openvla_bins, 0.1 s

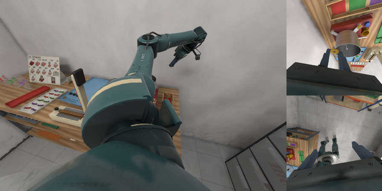R 371 162 -139, 0 78 62, 19 61 -77, 110. L 200 -216 659, -41 45 79, -65 47 -60, 27. Base. Head 79 39. Camera 1427, 0 -78 -62

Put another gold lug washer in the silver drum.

128 128 128 128 128 128 255 120 136 147 128 125 126 1 128 128 128 128 128
